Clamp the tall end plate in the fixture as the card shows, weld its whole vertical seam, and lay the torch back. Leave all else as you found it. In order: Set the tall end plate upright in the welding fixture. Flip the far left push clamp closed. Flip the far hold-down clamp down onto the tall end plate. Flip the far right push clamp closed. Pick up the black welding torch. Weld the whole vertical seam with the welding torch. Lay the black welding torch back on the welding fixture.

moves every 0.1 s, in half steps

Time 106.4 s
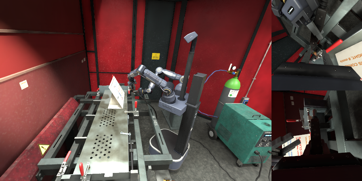C524 R501678644410528534529596498029e587599658 L496661649510589544421534449039e519574559

L506506506494506504500
R502494504 L512514512490512506500
R502496506 L517522517486520508500
L519526519484524511500
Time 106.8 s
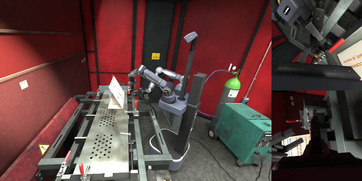C524 R502678644410528534529596498029e587599658 L498665652511593535415527455059e520575564

R500496504 L521532521484522511500
L519536519488518510500
L516534511
L514532506498504502500
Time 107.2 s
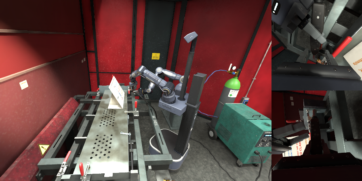C524 R502678644410528534529596497029e587600658 L501671655509596528409520463059e521579573

L512530504e494524512
L512530506
L510524504
L510518502
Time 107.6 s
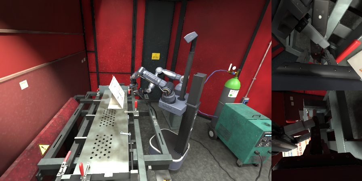C524 R502678644410528534529596497029e587600658 L503678656509596527409519463059e520583575

L506508500
hold
hold
L502498498500500500479
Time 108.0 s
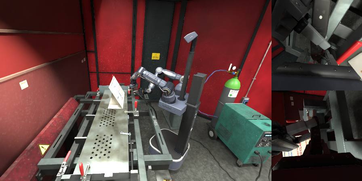C524 R502678644410528534529596498029e587600658 L504679656509596527409519463059e520583576

R500492502
hold
hold
R498494502 L500500500498500500500
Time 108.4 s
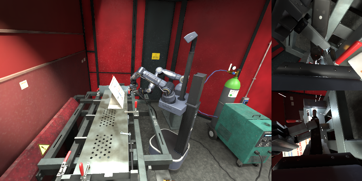C524 R502678644410528534529596497029e587599658 L504679656509596527409519463042e520583575

R500496502
R500496502500506504500 L500502500498500502495
R500496500 L502502498
R500496500498508502500
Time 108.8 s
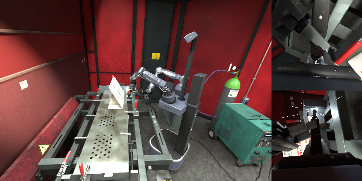C524 R501679644410528534529596497029e587600658 L504679656509596526409519463042e520583576

R500496502 L502502500
R500496502 L502500500498500500500
R500496502500506504500 L500502500
R500496502
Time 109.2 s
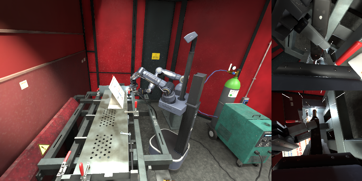C524 R501679644410528534529596496029e587600658 L504680656509596525409519463042e520584577

R500496502 L502502500500500502500
R502496502498506502500
R502498502 L502502500498500502500
hold
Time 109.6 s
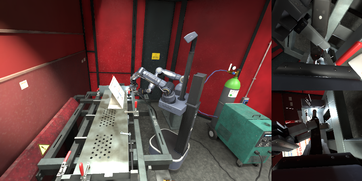C524 R501680644410529534529596494029e587600659 L504681656509597524409518462042e520584577

R500498502 L500502500
R500498502500508502500 L500502500498500502500
hold
L502500500
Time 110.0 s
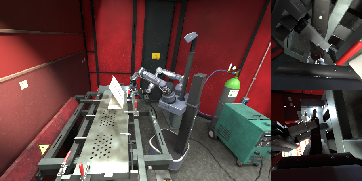C524 R501680644410529534529596494029e587601659 L503681656509597524409518463042e521585578

R500496502500506502500 L502500500498500502500
R500498502 L502502500
R500498502500506502500 L502502500
R502498500500506502500 L502502498
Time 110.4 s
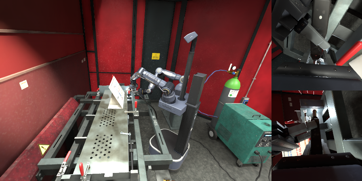C524 R501681644410529534528596493029e587601659 L503682656509597523409517463042e521585579

L502502498498500502500
R500498502500506502500
R500498502500506502500 L500502500
L502502500498500502500
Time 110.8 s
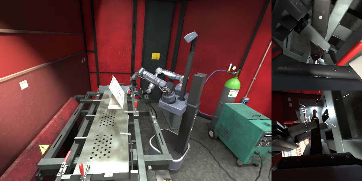C524 R501681644410529533528596492029e587602659 L504682656509597522409517463042e521586579

R500496502500506502500
R500496502500506502500 L502500500498500502500
hold
R500498502500506502500 L502502498
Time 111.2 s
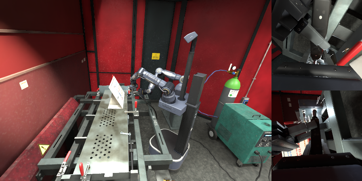C524 R501681644410530533528596491029e587602659 L504683657509597521409516463042e521586580

L502502498498500502500
R500498502500506502500
R500498502500506502500 L502500500
L502502500498500502500
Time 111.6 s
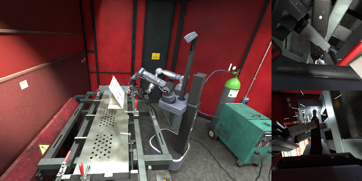C524 R501682644410530533528595490029e587603659 L504684656509598520409516463042e521587580

R500498502500506502500
R500498502500506502500 L502502500
L502502500498500502500
R500498502500506502500
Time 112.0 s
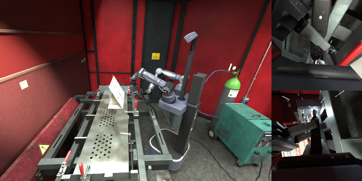C524 R501682644410530533528595489029e587603659 L503684657509598519409515462042e521587581

R500498502500506502500 L502500500
L502502500
R500498502500506502500 L502502500498500502500
hold
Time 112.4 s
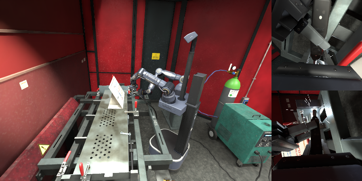C524 R501683645410530533528595488029e588604660 L503685657508598518408515462042e522588582

R500498502500506502500 L502500500
L502500498
R500498502500506502500 L502502498498500500500
R500498502 L502502500
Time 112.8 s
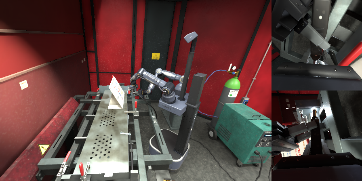C524 R501683645411531533528595487029e588604660 L503685657509598517409515462042e522588582

R500498502500506502500 L502502500498500502500
hold
R500498502500506502500 L502502500498500502500
hold
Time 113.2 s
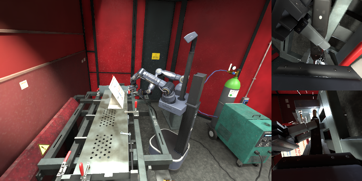C524 R501684645411531533528595486029e588604660 L503686657508598516408514463042e522589583

R500498502500506502500 L502502500
Re496512496
R500498500500506502500 L502502498498500502500
hold
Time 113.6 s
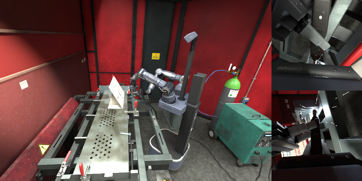C524 R501684645411531533527595485029e588605660 L503686657508598516408514463042e522589584

R500498502500506502500 L500502500
hold
R500498502500506502500 L500502500498500502500
hold
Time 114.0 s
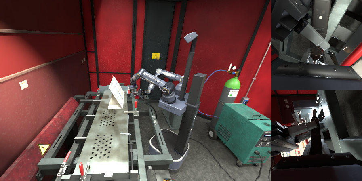C524 R501685645411531532527595484029e588605661 L503687657508599515408513462042e522590584

R500498502500506502500 L502502498
L502502498498500502500
R500498502500506502500
L502502500
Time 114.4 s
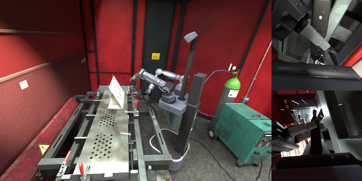C524 R501685645411531532527595483029e588606661 L503688657508599514408513462042e523590585

R500496502500506502500
R500496502 L502502500498500502500
R500496502
R500498502500506502500 L502502500
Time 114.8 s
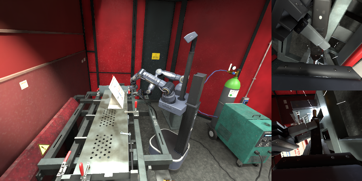C524 R501686645411531532527595483029e588606661 L503688657508599513408512462042e523591586

L502502498498500502500
L502502498
R500496502 L502502500
R500498502500506502500
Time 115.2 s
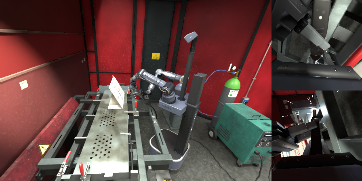C524 R501686645411532531527594482029e588606661 L503689657508599512408512462042e523591586

L502502500498500502500
R500496502 L502502500
R500496502
hold
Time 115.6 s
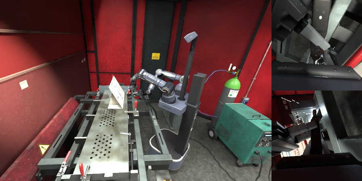C524 R501687645411532531527594481029e588607661 L503689657508599511408511462042e523592587

hold
L502500498498500500516
hold
hold
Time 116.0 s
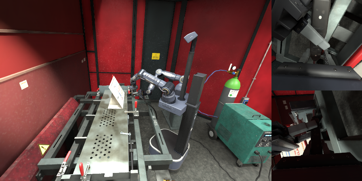C524 R501687645411532532527594481029e588607661 L503689657508599510408511462048e523592587

R500496502500506502500
hold
hold
hold
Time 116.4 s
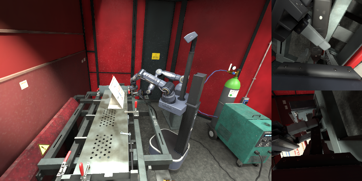C524 R501687645411532531527594481029e588607661 L503690657508599510408511462058e523592587

hold
L496482500
R502496500 L492466500
R506494498502506502500 L494446498502500502500
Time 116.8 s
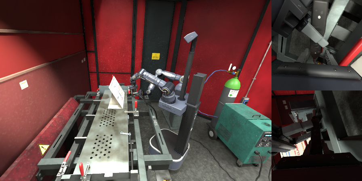C524 R501687645411532531527594481029e588607661 L502687657508599510408511462058e523591587

R512492496 L498438492504500502500
R518488495504508504500e498504498 L507438480506500500500
R522488493506506504500e498506498 L515446469508500500500
R524488493506506504500 L521458461510498500500
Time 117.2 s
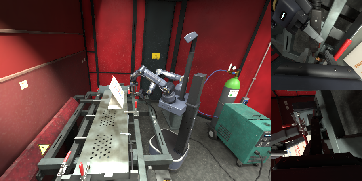C524 R505685644411531533527595483029e588606662 L504674653507599515408512463058e524580580

R526486493506504504500 L527468459510496500500
R532486493506500506500 L533472457512494500500
R540486495508494506500 L541474457514490502500
R546486498508490506500 L549474458514484502500
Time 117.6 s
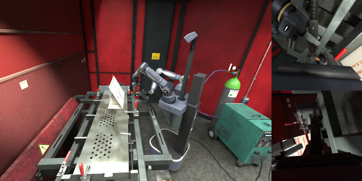C524 R511683642409528530525596488029e590604663 L510668644504597525410514459058e525569569

R546484500510488506500 L553476460514480502500e524446453
R548486502510488506500 L557476462516480503500
R548486502510486506500 L559478462516480503500
R548484502508484506500e521494525 L567480464514480504500
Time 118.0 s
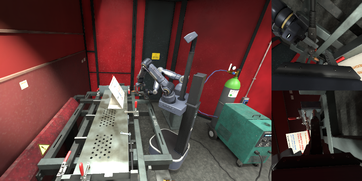C524 R521681642405523520523597497029e593601667 L522664636498594535417518447058e532557560

R548486502506482506500 L571486466512478504500
R540490505504484508500 L567492474510478506500
R534494503502482508500 L559498482506480506500
R528496499500482506500 L554502488504482506500
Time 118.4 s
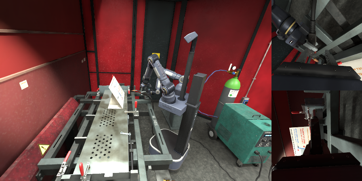C524 R528680643402516507517599504029e597601672 L535663632488591540424518437058e548545564

R526498501500482504500 L552506490502480506500
R522500501498482506500 L552508492500478508500
R520502503498480508500 L550510496500478510500
R518504503496478508500 L550512498500476510500
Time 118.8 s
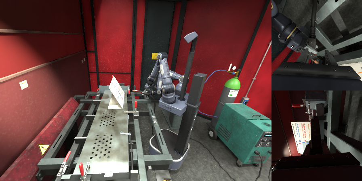C524 R532681643401511492510599506029e600602676 L545665630478590538434515426058e573541580

R518508503496476508500 L560518504498472512500
R518510505496472510500 L568524510498468514500
R516514507496468510500 L571530518497464516500
R514514508498466510500 L565532522497464516500
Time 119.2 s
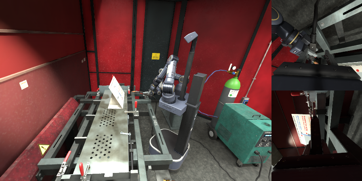C524 R536684645405503470502600505029e603606679 L558671633461588529453508412058e608549593

R508512508498472508500 L551530522498470512500
R504508504498480506500 L537524519500478508500
R500502500498490502500 L520514511
hold
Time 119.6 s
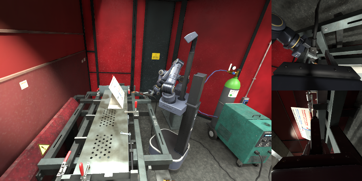C524 R536686646409498458497600504029e603610680 L565675637453585522464505407058e626559597

R500496498 L500498496500500500500
L500498496
hold
hold
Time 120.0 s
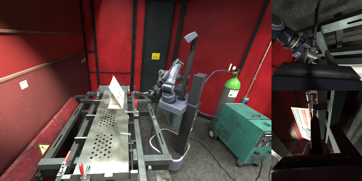C524 R536686646409499458497600504029e604610680 L565675637453585522465505407058e626559597

hold
L500500496
hold
hold
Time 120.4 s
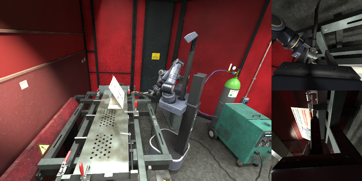C524 R536686646409499458497600504029e604610680 L565675637453585522464505407058e626559597

L500498496
L500498496500500500477
hold
hold
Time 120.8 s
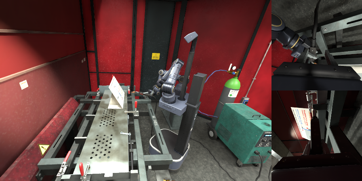C524 R536686646409499458497600504029e604610680 L564675636453586522464505407058e626559597

hold
hold
hold
hold
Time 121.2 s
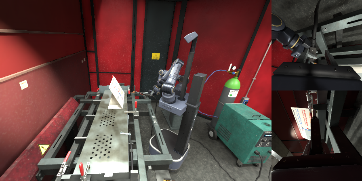C524 R536686646409499458497600504029e604610680 L564675636453586522464505407055e626559597

hold
hold
hold
hold
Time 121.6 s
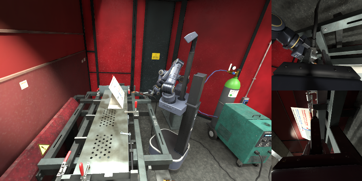C524 R536686646409499458497600504029e604610680 L564675636453586522464505407035e626559597

L500504500500502500500
L502512504
L504518508498504500500
L506524510498504500500
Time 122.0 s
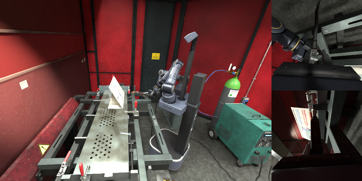C524 R536686646409499458497600504029e604610680 L565677638454586522463504407035e626561598

L504528508498504500500
L504530508500504500500
L504532506
L502534504
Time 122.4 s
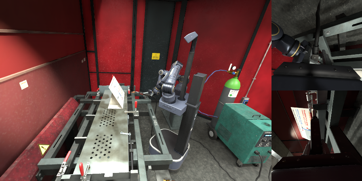C524 R536686646409499458497600504029e604610680 L566685640454586523461503408035e627567603

L500530502
L500524500
L500516500
hold
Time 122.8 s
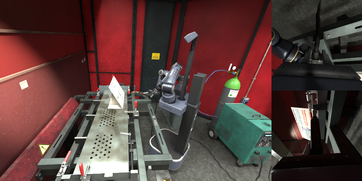C524 R536686646409498458496600504029e604610680 L565689640454586523461503408035e628572606

hold
L500498498500500500465
hold
hold
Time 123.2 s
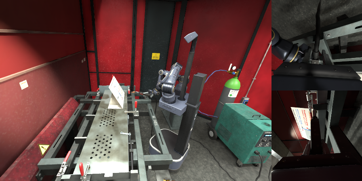C524 R536686646409498458497600504029e604610680 L565689640454586523461503408035e627572606

hold
hold
hold
L500500496
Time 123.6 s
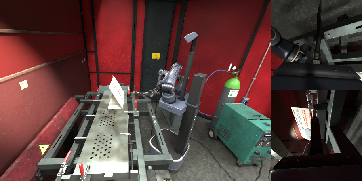C524 R536686646409498458497600503029e603610680 L566689641454586523460504408019e627572606

hold
hold
R500498500502500500522
hold
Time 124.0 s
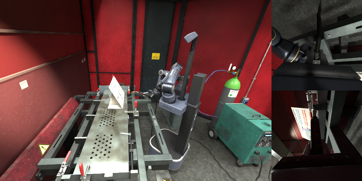C524 R536686646409498458496600504029e603610680 L565689641454586523460504408019e628572606

hold
R502500498
hold
hold
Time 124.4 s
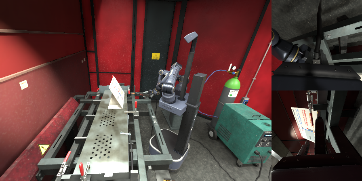C524 R536686646409499458497600504051e604610680 L566690640455586522461503408019e626572606

L500494498
R506498508
R511498524
R523496543500500500500
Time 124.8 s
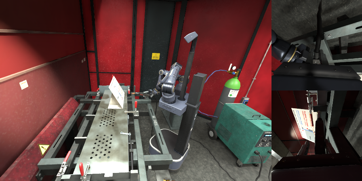C524 R538686649409499458497600504051e604610681 L566690641455586523460504408019e626572606

R530494555
R544488562
R558484564
R560484556 L496500492498490500500
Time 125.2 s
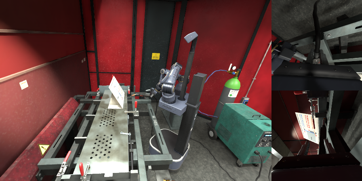C524 R547684662409499458497600504051e611607685 L565690640455586522461503408019e627572606

R549488542 L498502498498484500500
R529490525 L496504498500476498500
R512496508 L496506498500470496500
R502498498 L496508496498464494500e471502517
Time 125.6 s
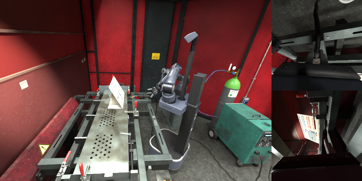C524 R553683667409499458497600504051e615606688 L564691640451587512478501402019e627574608

L498510496498464494500e469502517
L496512496498462494500
L496512498498466496500
L498516498500474498500
